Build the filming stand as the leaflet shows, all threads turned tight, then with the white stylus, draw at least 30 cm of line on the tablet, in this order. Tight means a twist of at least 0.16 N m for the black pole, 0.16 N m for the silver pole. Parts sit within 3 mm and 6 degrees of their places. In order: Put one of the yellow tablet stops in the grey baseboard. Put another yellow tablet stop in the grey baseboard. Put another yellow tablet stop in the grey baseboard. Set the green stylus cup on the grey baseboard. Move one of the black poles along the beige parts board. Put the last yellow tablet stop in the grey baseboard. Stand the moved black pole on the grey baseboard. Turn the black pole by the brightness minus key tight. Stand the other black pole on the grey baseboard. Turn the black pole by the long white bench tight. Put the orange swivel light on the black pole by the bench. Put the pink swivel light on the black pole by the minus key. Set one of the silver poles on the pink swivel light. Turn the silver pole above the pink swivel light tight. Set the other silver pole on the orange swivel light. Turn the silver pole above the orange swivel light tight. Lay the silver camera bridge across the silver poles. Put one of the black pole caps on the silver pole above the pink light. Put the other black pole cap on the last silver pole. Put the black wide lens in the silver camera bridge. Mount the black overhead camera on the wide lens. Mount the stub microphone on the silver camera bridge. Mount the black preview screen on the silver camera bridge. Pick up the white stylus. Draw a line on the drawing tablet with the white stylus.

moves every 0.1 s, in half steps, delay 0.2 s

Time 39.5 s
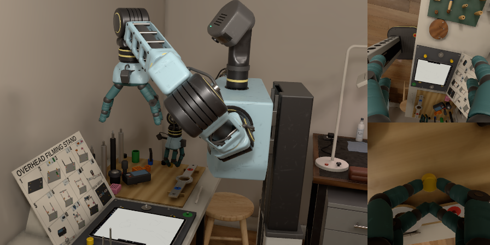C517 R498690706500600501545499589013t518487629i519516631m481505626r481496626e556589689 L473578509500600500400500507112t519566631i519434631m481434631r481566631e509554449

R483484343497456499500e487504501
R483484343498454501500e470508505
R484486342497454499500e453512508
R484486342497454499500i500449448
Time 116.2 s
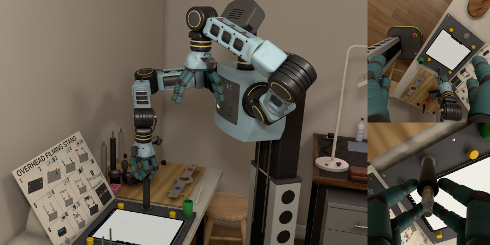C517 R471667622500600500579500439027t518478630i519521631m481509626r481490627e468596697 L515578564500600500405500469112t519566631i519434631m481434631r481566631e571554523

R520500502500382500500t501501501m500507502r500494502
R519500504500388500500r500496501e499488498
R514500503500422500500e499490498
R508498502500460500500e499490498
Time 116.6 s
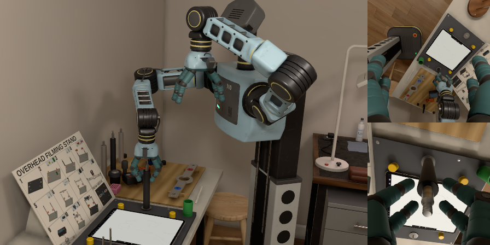C517 R475667621500600501600500503036t518474631i519526631m481524630r481476631e468595695 L515578564500600500405500469112t519566631i519434631m481434631r481566631e571554523

R504498502m500501500
hold
hold
hold
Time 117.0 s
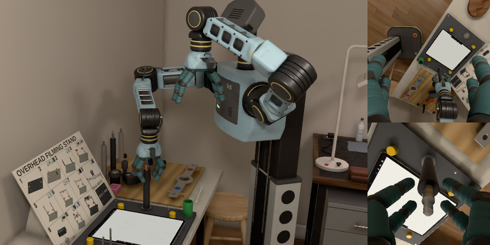C517 R476667621500600501593500537036t519474631i519526631m481525631r481474631e468594695 L515578564500600500405500469112t519566631i519434631m481434631r481566631e571554522

hold
R501500502
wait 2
R500500504t500512500i500489500m500489500r500511500
R500500504497500499500
R499500503497504499500t500511499i500488500m500489500r500512500
R499498503497512499500t500500499i500495500m500496500r500505500
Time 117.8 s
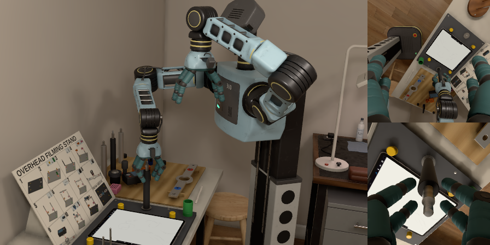C517 R476667621500600501593500537027t519479631i519522631m481522631r481478631e468593695 L515578564500600500405500469112t519566631i519434631m481434631r481566631e571554522

R496500500500538500500t500503499i500498499m500501500r500501500
R491500501500558500500t500514495i500482493m500485494r500515494
R493500500500552500500t500525489i500467482m500470483r500530483
Rt500531483i500457471m500462473r500537473
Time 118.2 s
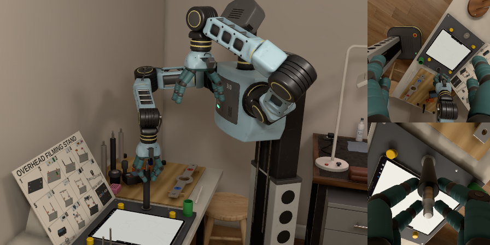C517 R475667621500600500597500524021t519481631i519519632m481516631r481485631e468594696 L515578564500600500405500469112t519566631i519434631m481434631r481566631e571554522

Rm500471478r500528478
Rt500530483i500457470r500528478
hold
R502498503t501523489i500465480m500478485r500522485
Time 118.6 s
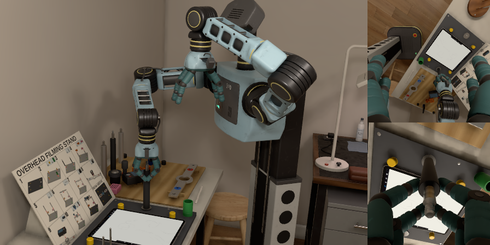C517 R474667621500600500600500507017t518484631i519518631m481505627r481496627e468595696 L515578564500600500405500469112t519566631i519434631m481434631r481566631e571554522

Rt501508497i500487495m500492496r500508496
R502496503t500499500i500501500m500501500r500499500
R502494503t500497500i500503500m500503500r500497500
R502490503t500496500i500505500m500505500r500495500
R500474504t501487500i500513500m500517503r500482503
R499450506t501486499i500511499m500518503r500481503
R490416511t501492500i500507500m500516503r500483503
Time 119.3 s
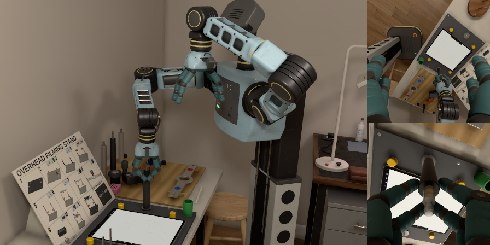C517 R475666621500600500600500507024t518480631i519521631m481508627r481492627e468594696 L515578564500600500405500469112t519566631i519434631m481434631r481566631e571554522

R479392518t500499500i500502500m500510502r500490502
R455386541m500506501r500494501
R435398563i500499500
R417424586
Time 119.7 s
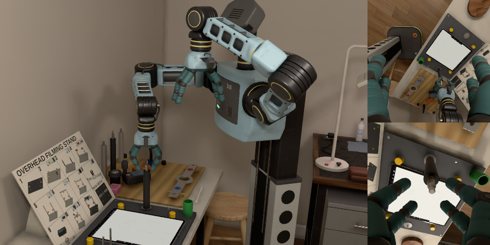C517 R473654622500600499600500507045t519469631i519530631m481526630r481474631e468589699 L515578564500600500405500469112t519566631i519434631m481434631r481566631e571554522

R408450601
R407476614
R411492621
R417508626e534504587
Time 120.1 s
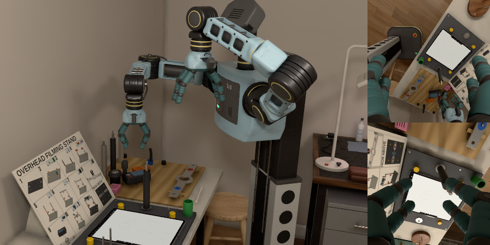C517 R460639635500600499600500507043t518470631i519530631m481529631r481471631e470583712 L515578564500600500405500469112t519566631i519434631m481434631r481566631e571554522

R424520629e537508581
R432530631e540510574
R438538634e540516567
R444540635501498502500e543518563
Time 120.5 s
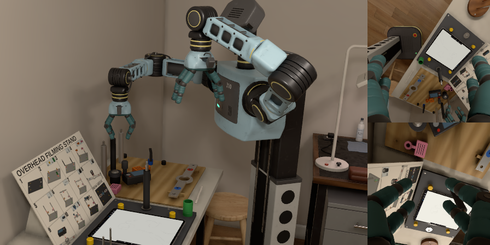C517 R445639657501600499600499507043t518470631i519530631m481529631r481471631e476584727 L515577564500600500405500469112t519566631i519434631m481434631r481566631e571553522

R452544637e547516558
R459548637e547514555
R467550637e545512548
R476552634
